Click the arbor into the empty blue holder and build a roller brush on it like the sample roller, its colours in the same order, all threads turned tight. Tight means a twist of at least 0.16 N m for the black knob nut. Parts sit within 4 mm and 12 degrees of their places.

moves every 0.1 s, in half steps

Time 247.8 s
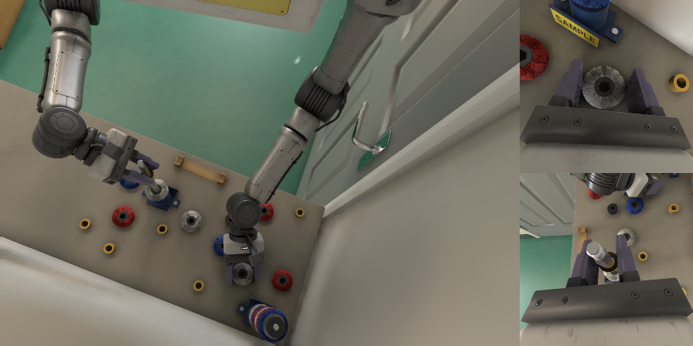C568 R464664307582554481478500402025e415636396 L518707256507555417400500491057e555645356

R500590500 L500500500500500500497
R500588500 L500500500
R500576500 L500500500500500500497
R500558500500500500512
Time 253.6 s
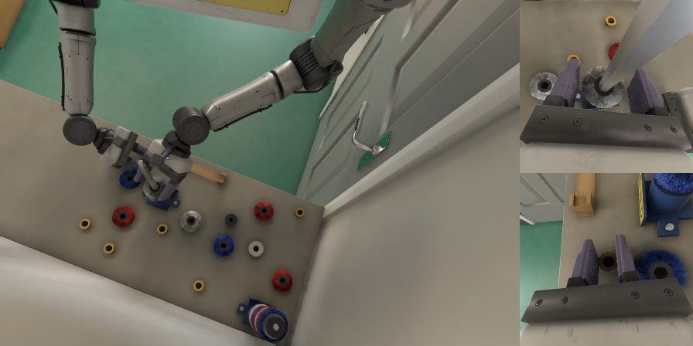C568 R451707332582554481477500403025e415632405 L459685306452554431418500557064e551642376

hold
hold
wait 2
R500492500 L506496508
R500480500 L514494520
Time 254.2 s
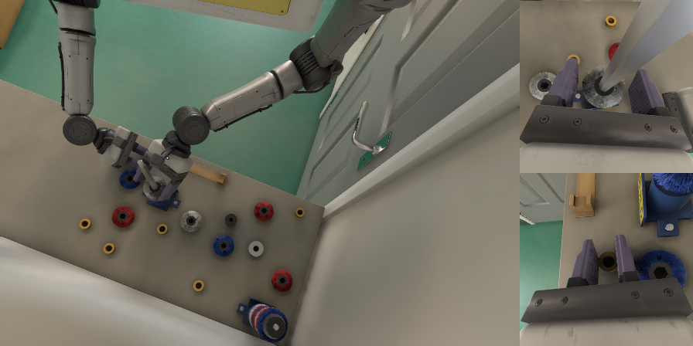C568 R451707332582554481477500403025e415631405 L459684306452554431418500557067e552642376

R501460499 L527490535500498500500
R503440494e493484524 L541486541500494500500e538488541
R504422487e492482525 L557488528499486499500
R506410480e486482523 L566492507499478499500
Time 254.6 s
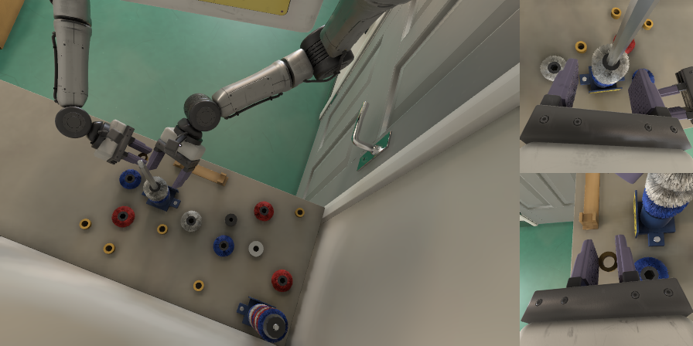C568 R451697331582555481477500403025e413628409 L466682313454554430416500555067e558640384

R504402476e482484516 L572500482500470500500
R504402476e480486511 L572508462500464500500
R507402473e482490504 L572514450500462500500
R506400472e483496497 L571518446500462500500
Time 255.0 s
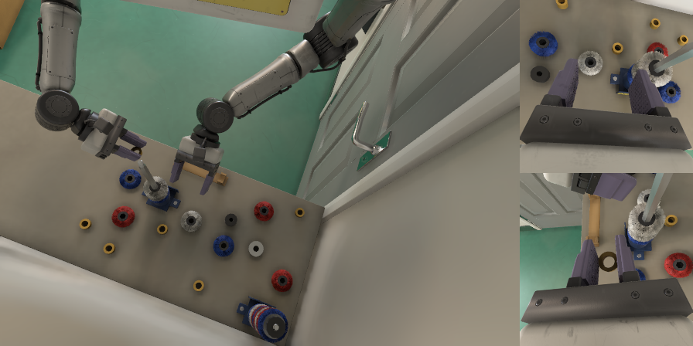C568 R452674325582555481477500403025e409625412 L483683306474554420405500531067e559637390

R507400470 L568518443500462500500
R507402470 L566518442500462500500
R507404467 L566518442500462500500
R508406463 L566518445499462499500
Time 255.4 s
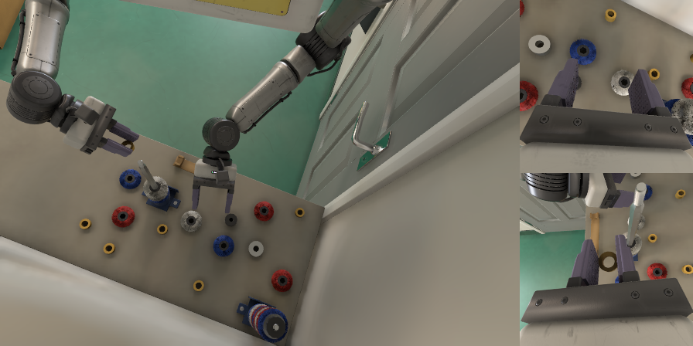C568 R453656320582555481477500403025e405626409 L495687296493554416400499508067e554638388

R516416462 L566518445500460500500
R523432460e501530445 L565518443500462500500
R534460460e517534443 L565518443501462499500
R542484460 L568518443501462499500
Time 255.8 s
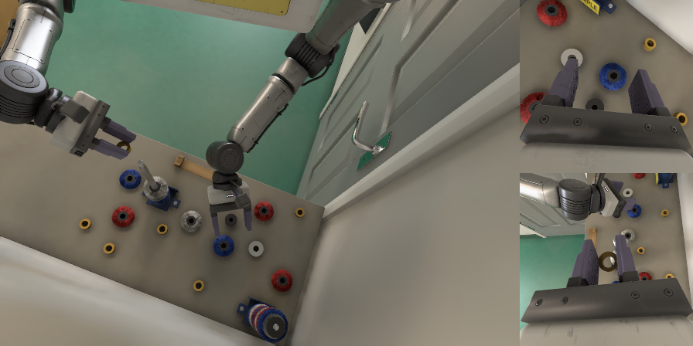C568 R458639311582555481477500403025e405632398 L511691282520554418403500476067e548640382

R537498472 L566518445500462500500
R524500482 L566518448500462500500e477512449
R511502492 L565516449500462500500e480510443
L566516448500462500500e479510439
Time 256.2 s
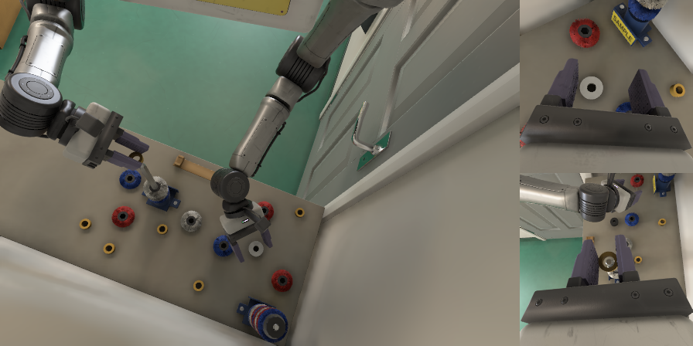C568 R463639306582554481477500403025e408635392 L524695272539554426412500453067e543643372

L566514448500462500500
R499500501 L565514449501462499500
L565512452501464499500
L559512455500468500500
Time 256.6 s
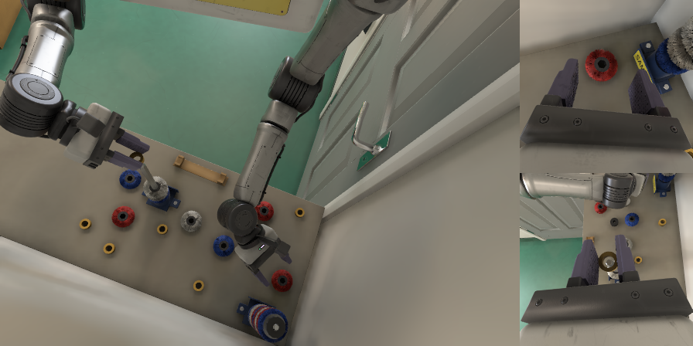C568 R464639306582554481477500403025e409635392 L539698259560554441430500429067e538644358

L545510469500476500500
L528506480500484500500
L513502493501492501500
L503500497
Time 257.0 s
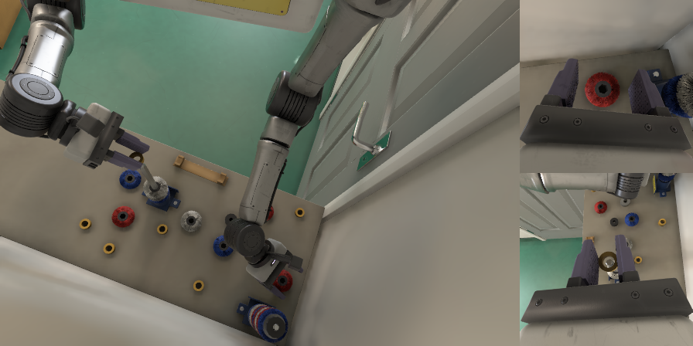C568 R464639306582554481477500403025e408635392 L547699254567554450440500420067e537644350

L500500500500500500500
hold
hold
R500502500 L500506500
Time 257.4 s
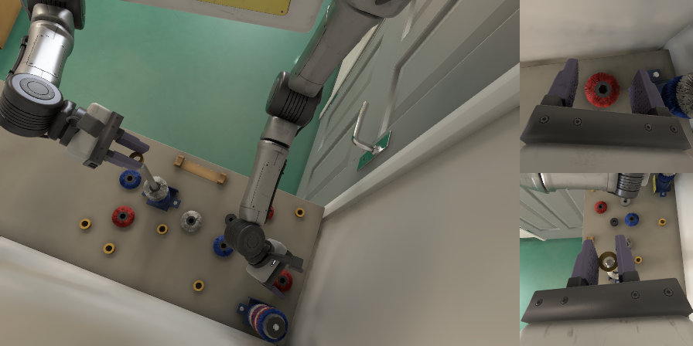C568 R464639306582554481477500403025e408635392 L547699254567554450440500420067e537644350

R503506500 L500512500
R504512501 L500520497
R504520501 L500526497500500500497
R501528501 L501528499e508500483
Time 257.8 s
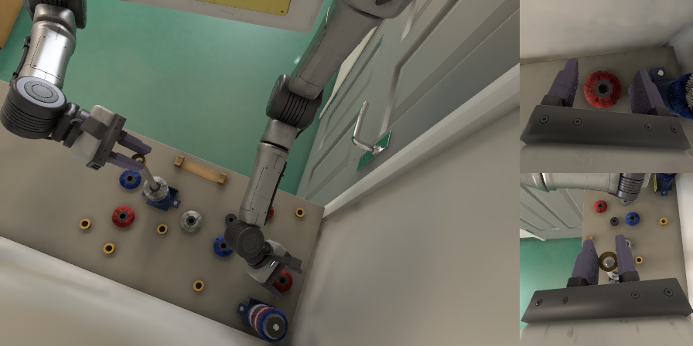C568 R464642307582554481477500403025e409635393 L547703254567554450440500420067e537644348

R500538500 L500524500e508500486
R500552500 L500518500
R500566500 L500510500500500500497
R500580500 L500504500
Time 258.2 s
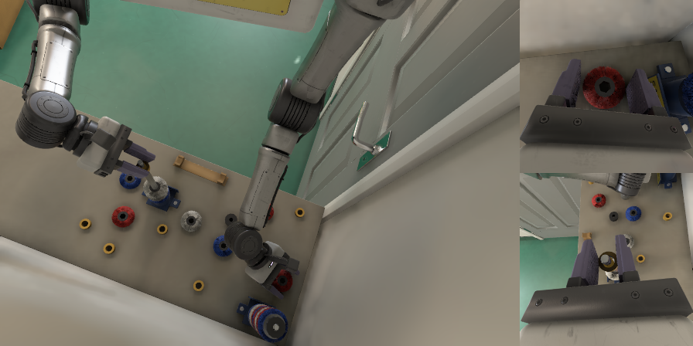C568 R464652307582554481478500403025e410635395 L547707254567554450440500420061e538644346

R500590500 L500502500500500500497
R500594500
R500592500 L500500500500500500497
R500580500e518508493
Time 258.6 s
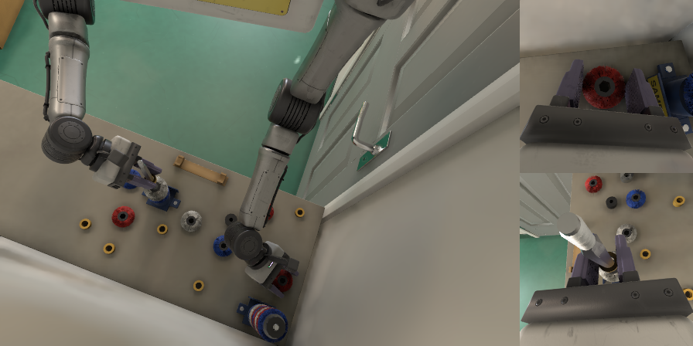C568 R464672307582554481478500403025e413636395 L547707254567554450440500420055e538644346

R500564500499500501513 L500500500500500500497
R499540499
R497520500
R499508499501500501500
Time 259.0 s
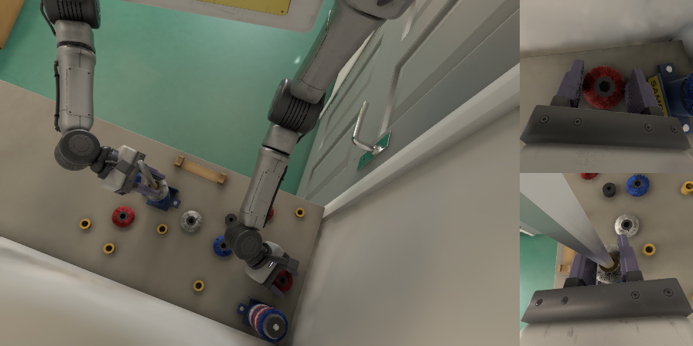C568 R464681307582554481478499403034e415637394 L547707254567554450440500420055e538644346

R500502500
hold
hold
hold
hold
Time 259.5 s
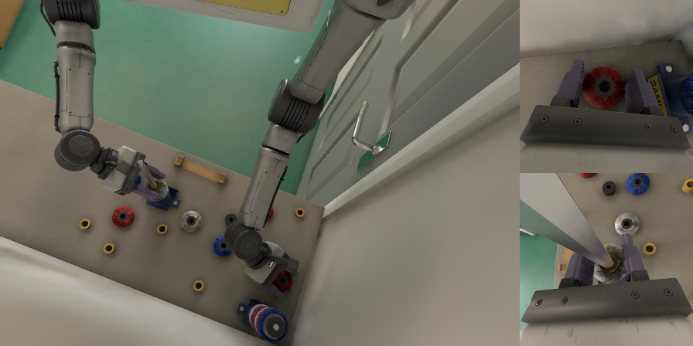C568 R464682307582555481478500403038e415637394 L547707254567554450440500420055e538644346

R492498503 L500492500
R482496504 L499480501
R463492506 L490466507500506500500
R451490504500504500500 L476452513500512500500
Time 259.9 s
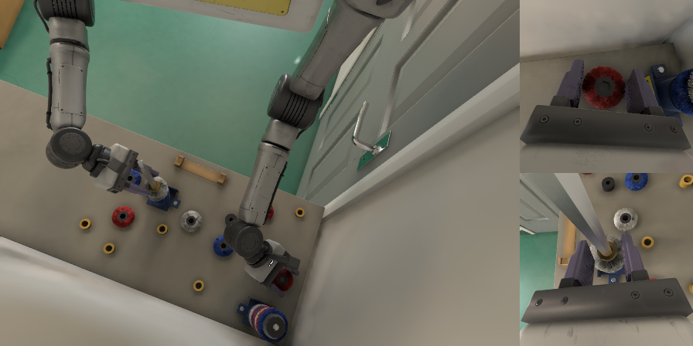C568 R459680307581555481477500403038e413636395 L545702255566554448438500422055e538644349

R446498489500510500500 L458444525500522500500
R450510470500516500500 L441440534500530500500e506498574
R459524448499526499500 L434438538500536500500e511496574
R466534432499532499500 L431438538499538499500e513494569
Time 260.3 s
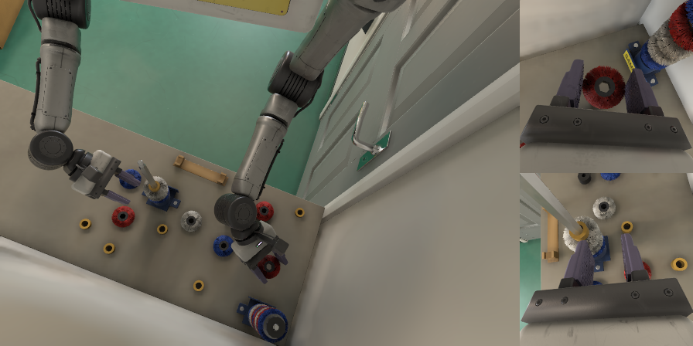C568 R449684300578554469463500407038e411636393 L533689262553555435422500437055e538644363

R469538426500534500500 L429438540499538499500e511492565
R467538425501534501500 L426440540500538500500e514490559
R466540424501530501500 L426438540500538500500e516490552
R467542425500522500500 L428440541500538500500e518490547
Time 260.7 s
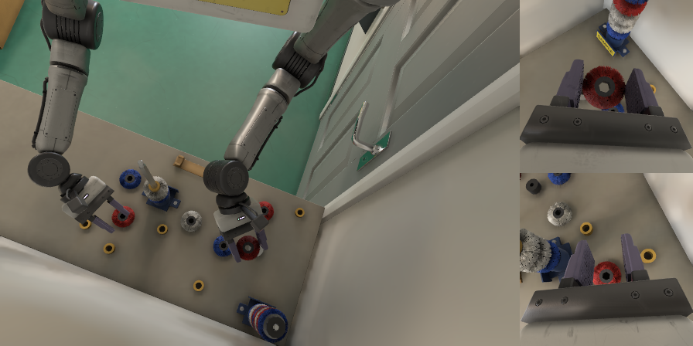C568 R443691286570554454445500416038e417640384 L519678270536555424409500458055e541642376

R469540426499514501500 L428440541500538500500e520490540
R470536434 L428440541499538501500e520492534
R479526451 L426438540499536501500e518494527
R486516472 L426438540499536499500
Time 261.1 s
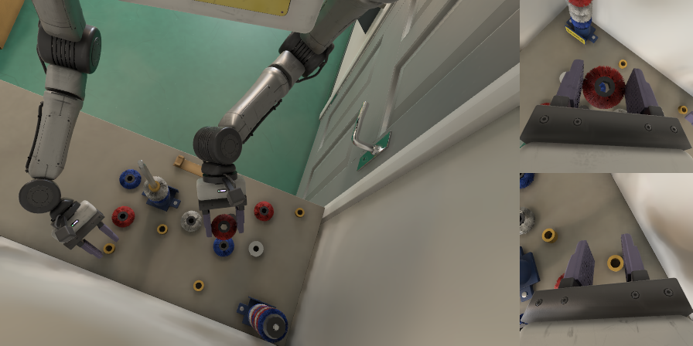C568 R437698272567554450440500420038e417643371 L504665279514554417401500484055e545640383

R494508489 L428440541499538499500
L428440544500538500500
L428440541500538500500
R500498500 L426440542500538500500
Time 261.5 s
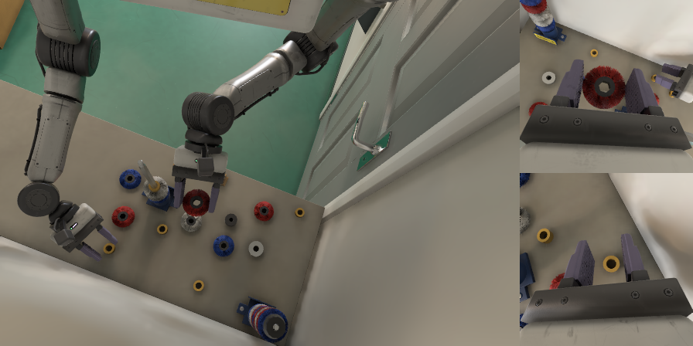C568 R436699271567554450440500420038e417643369 L489652288491554417401501511055e547639386

L428440541499538501500
L428442541500536503500
L429456542500536500500
L429472542500538500500
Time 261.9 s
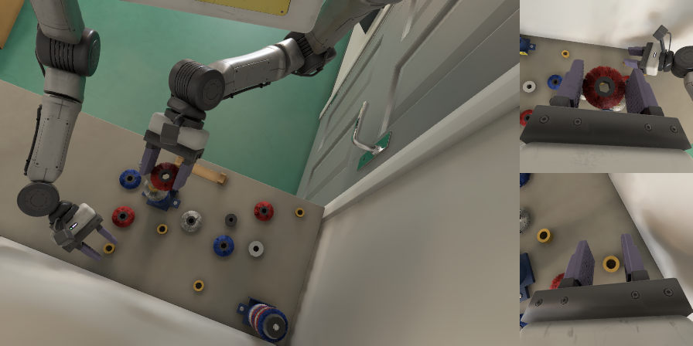C568 R436699271567555450440500420038e417643369 L471640298466554423409500540055e547640384

L435490540500536500500
L442500535500534500500
L456504527500526500500
L472504517501516501500
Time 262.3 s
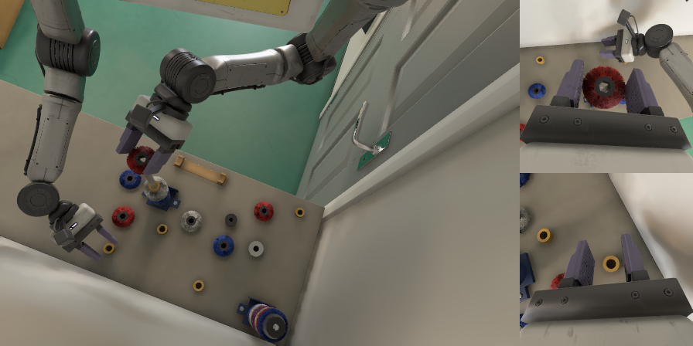C568 R436699271567555450440500420038e417643369 L461639305451554432419501559055e548641379

L486502508
L496500501500502500500
hold
hold
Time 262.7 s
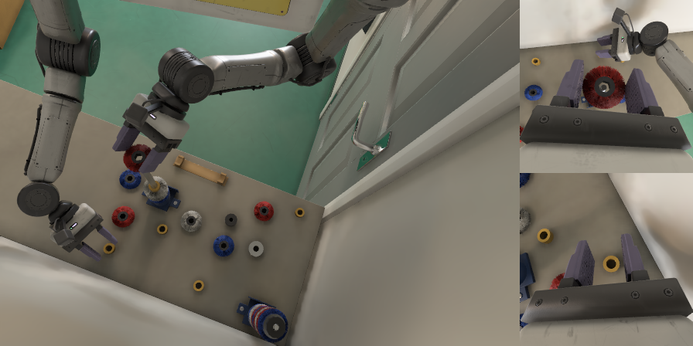C568 R436699271567555450440500420038e417643369 L459639306449554433420500560055e548642378

R500506500 L500502500
R500512500 L497506500
R501522499 L497512500
R500528497501500499497 L499518499
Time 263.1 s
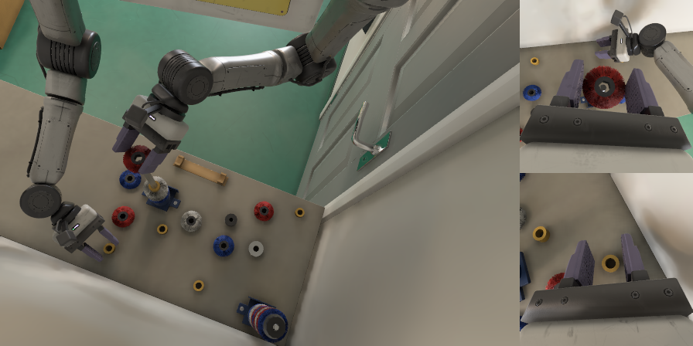C568 R436703271567554450440500420038e417643367 L459641306449554433420500560055e548642378

R499528499 L500528500
R499524499 L500536500
R500518500 L499548501
R500510500499500501497 L499560501
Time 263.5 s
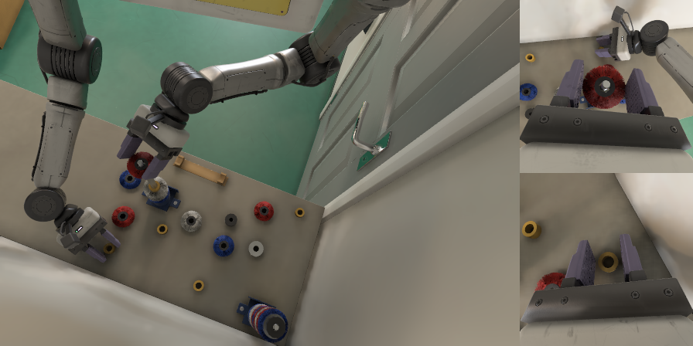C568 R436707270567554450440500420032e418644364 L459650306449554433420500560055e550642378

R500504500 L500574500
R500502503500500500497 L500586500
R501500501 L500590500
R500500500500500500497 L500588500
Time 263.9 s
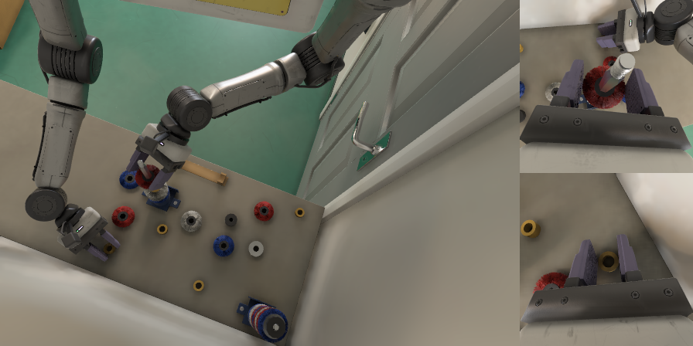C568 R436707270567554450440500420026e419644364 L459668305449554433420500560055e552642378

L501576501
R500500500500500500497 L501560501500500500512
L500538500
L500520500
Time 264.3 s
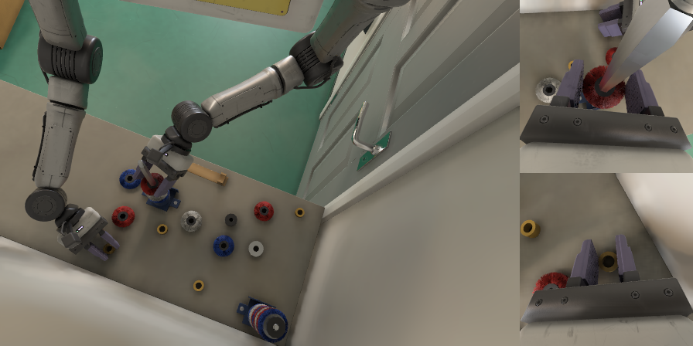C568 R436707270567554450440500420025e419644364 L459679306449554433420500560055e551642378

hold
hold
hold
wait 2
R500490500 L504498507
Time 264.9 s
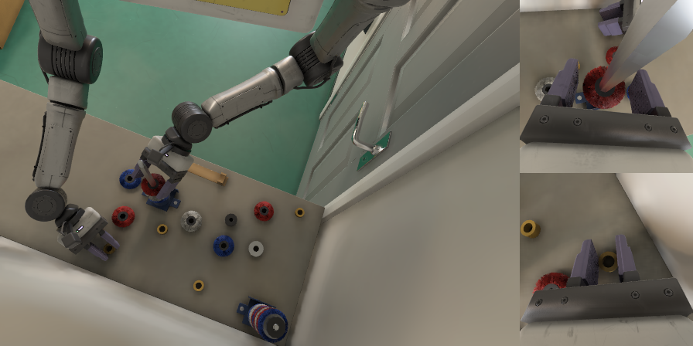C568 R436707270567554450440500420025e419644364 L459679306449554433420500560067e551642378

R501478499 L510494516
R511460503 L521490530
R525444506500498500500 L533486541
R547432507500494500500 L544482549
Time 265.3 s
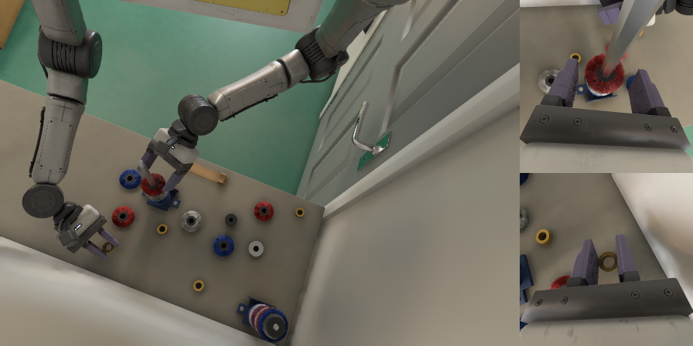C568 R438701271567554450440500420025e418643369 L462678310449554433420500560067e556640383

R559424508500492500500 L551478554500502500500
R565418511500492500500 L552476552500504500500
R564416518500492500500 L550478547500504500500
R557414525500492497500 L537484534
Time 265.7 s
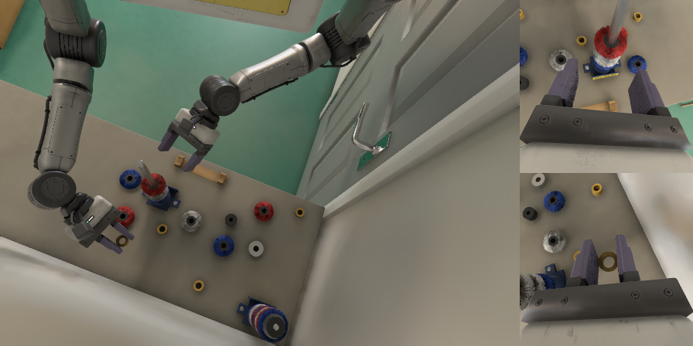C568 R450685273569555454445500417025e420643375 L473673321448554434422500562067e568635392

R547412530500492497500 L523490520500502500500
R537410537500492500500 L510494507
R527408544500490500500 L503498503
R513412555500490500500
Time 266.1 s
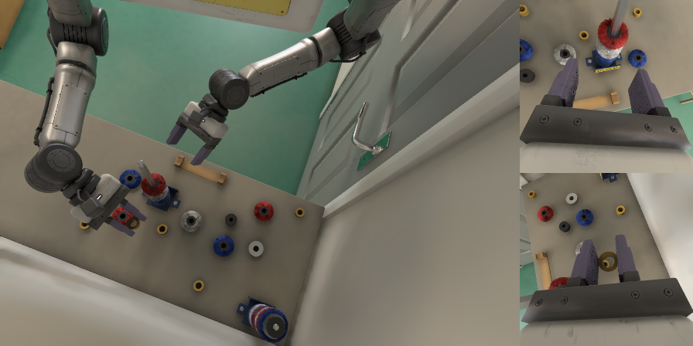C568 R460663281573555458450500413025e420641382 L477671325447554435422500563067e572634394

R499414561499490499500
R486420565499492499500e475480545
R476426566501492499500e469476548
R476438566501492499500
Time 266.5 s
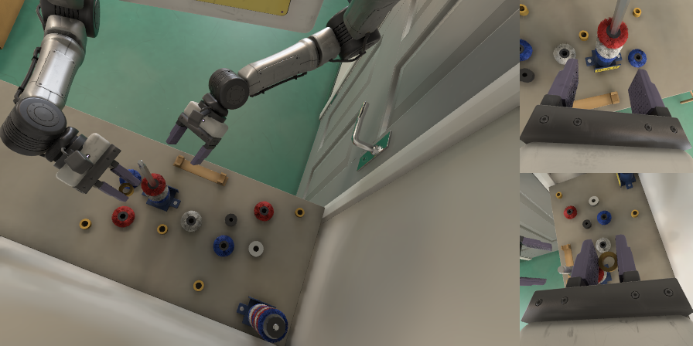C568 R458646295575555463455500411025e414637392 L477671325447555435422500563067e572634394

R484450561500490500500
R510470547500490500500
R535488530499492499500
R541498516500494497500
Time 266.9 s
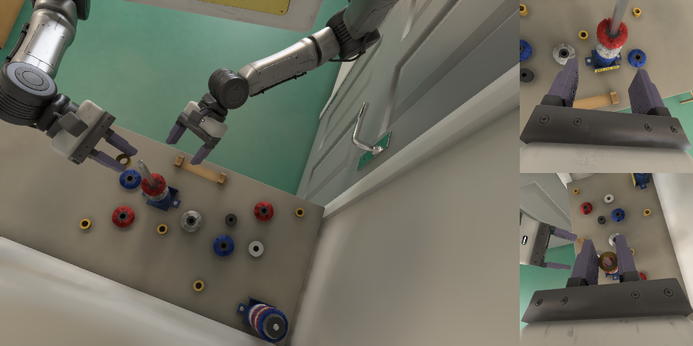C568 R459639305577555467461500408025e411634398 L477671325447554435422500563067e572634394

R531502508
R514502503500498500500
R504502501
hold
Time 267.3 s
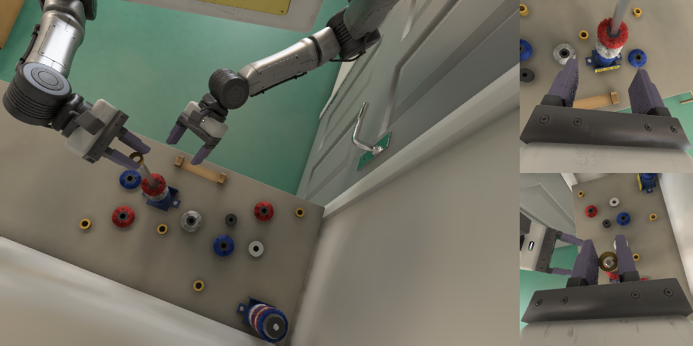C568 R464639306578554468463500407025e414634398 L477671325447555435422500563067e572633394

hold
R500502500
R501506499
R503510500
R504516501
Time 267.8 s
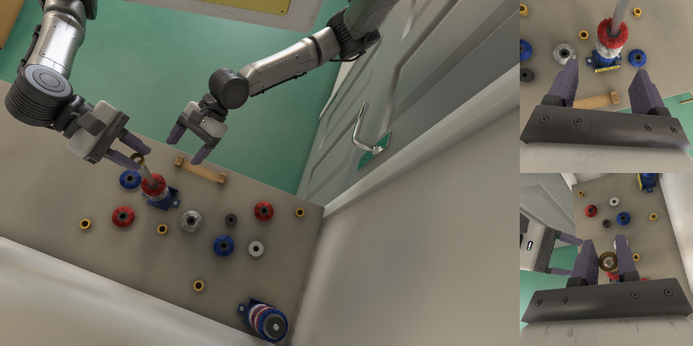C568 R464640306578554469463500407025e414634399 L477671325447555435422500563067e572633394

R501524501
R500534500
R500544500
R500554500
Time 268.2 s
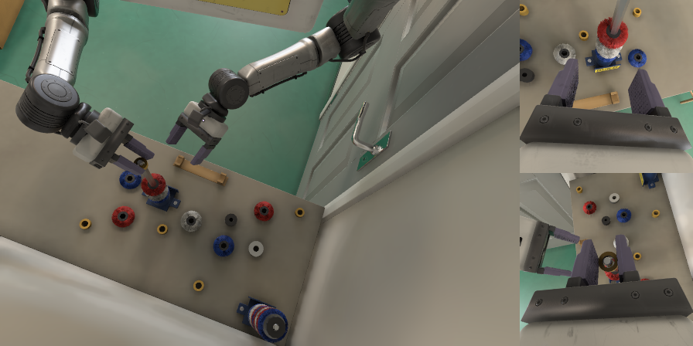C568 R464647306578554469463500407025e415634400 L477671325447555435422500563067e572633394

R500568500
R500580500
R500586500
R500584500
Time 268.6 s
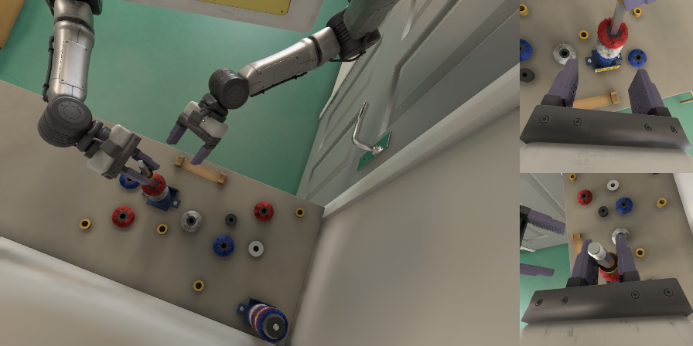C568 R464663306578554469463500407025e416634401 L477671325447555435422500563067e572634394

R500572500
R500556500501500501512
R500534500
R500516500
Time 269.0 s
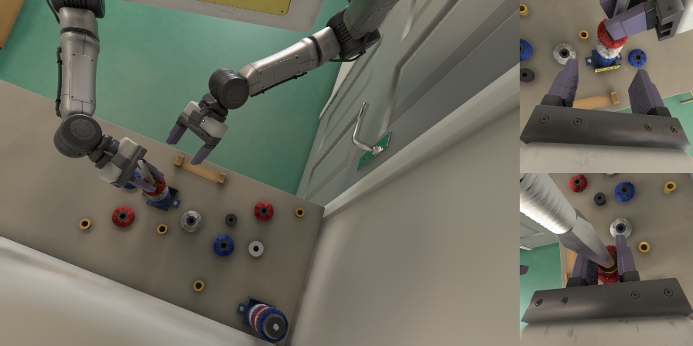C568 R464676306578554469463500407026e417635400 L477671325447555435422500563067e572633394

R500506500
hold
hold
hold
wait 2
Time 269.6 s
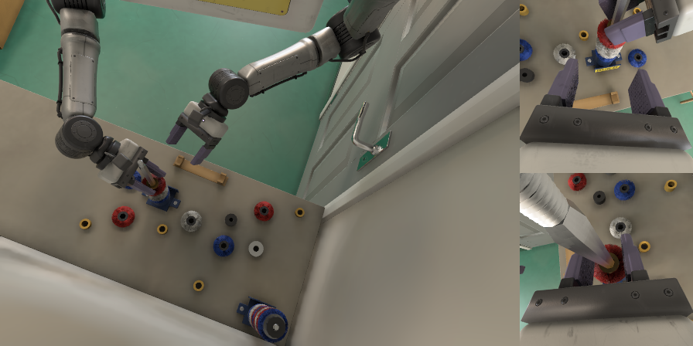C568 R464676306578555469463500407037e417635400 L477671325447555435422500563067e572633394

R492498503
R479494507e493494510
R462492516 L500500500
R451494521500500500529
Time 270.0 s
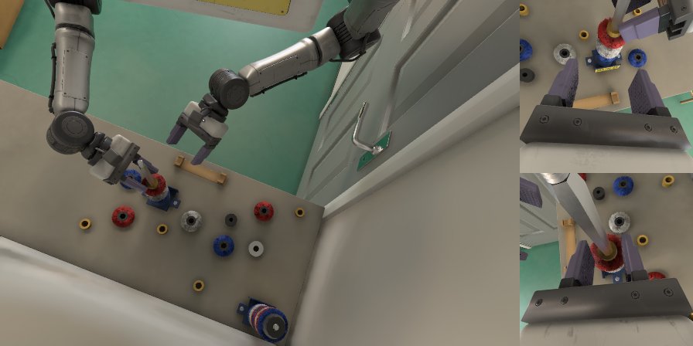C568 R460675308578555469463500407037e416633402 L477671325447555435422500563067e572634394

R446514525500502500500
R448536524
R455562525500504500500
R460576523500504500500
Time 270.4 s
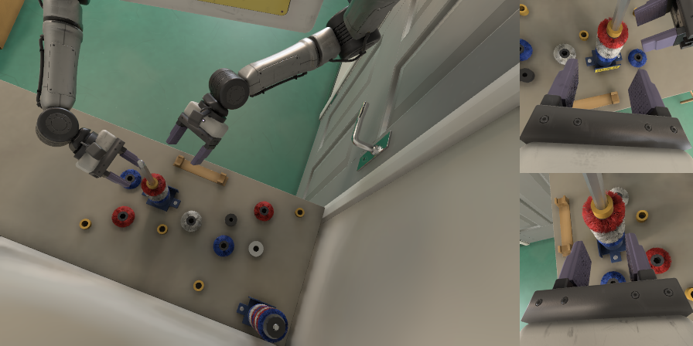C568 R448684314577554467461500408051e411630405 L477671325447554435422500563067e572634394

R465580524500504500500
R467574521500504500500
R476556516500504500500
R486534508
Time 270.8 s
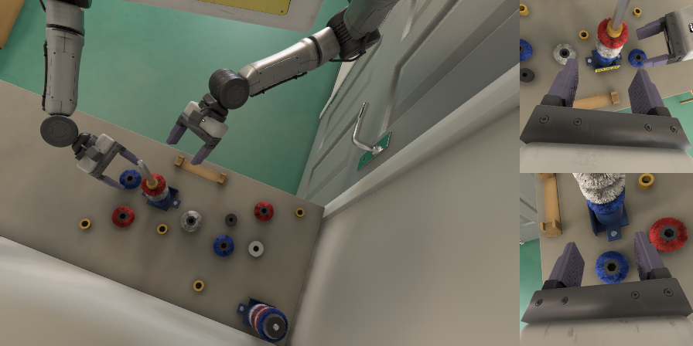C568 R442698318577554465458500409066e412631404 L477671325447555435422500563067e572634394

R493516504
hold
hold
hold
R500506500
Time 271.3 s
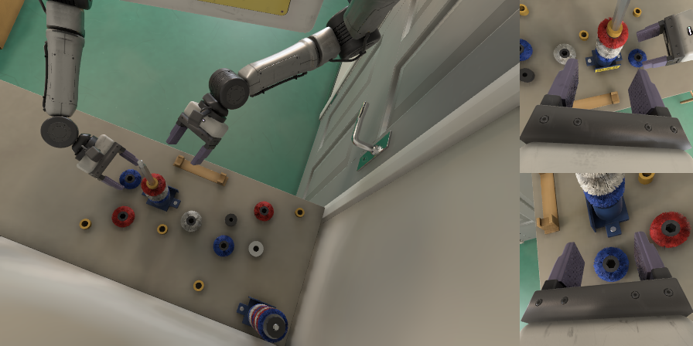C568 R442699318576554465458500409066e412631403 L477671325447555435422500563067e572634394

R500512500
R501520499
R501528499500500500497
R500528500
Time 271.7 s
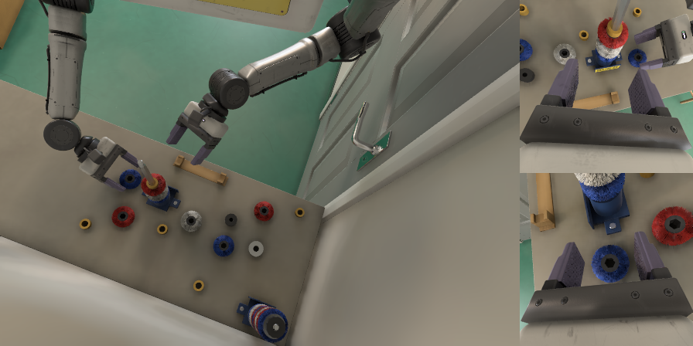C568 R442703318576554465458500409066e413633401 L477671325447555435422500563067e572634394

R500524500
R500518500
R500510500
R500504500499502501497
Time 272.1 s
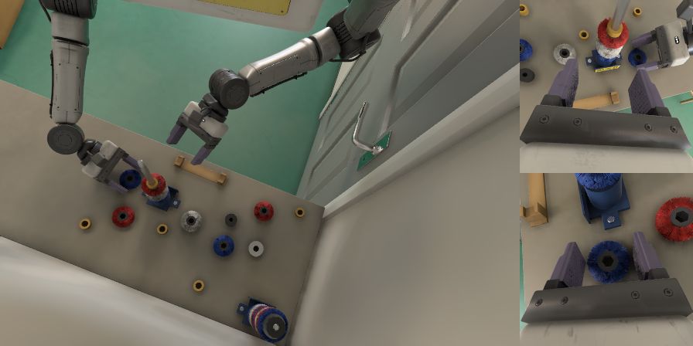C568 R442707318576554465458500409063e414634399 L477671325447555435422500563067e572634394

hold
R500500500500500500497
hold
R499500499500500500497
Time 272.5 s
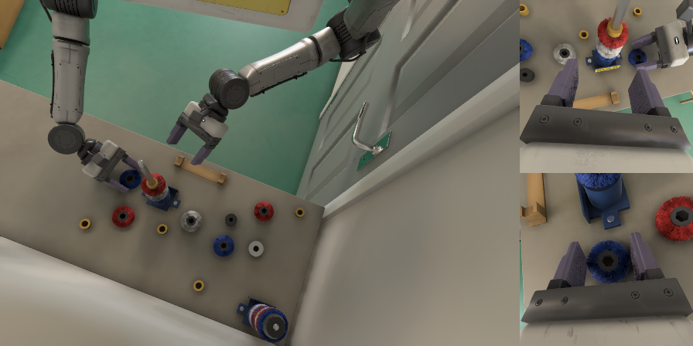C568 R442707318576554464458500409057e414634400 L477671325447554435422500563067e572634394

R500500500
R501498501501500501497 L503500500500500500497
R500490500 L511504497500498500500
R500480500 L525510492500494500500
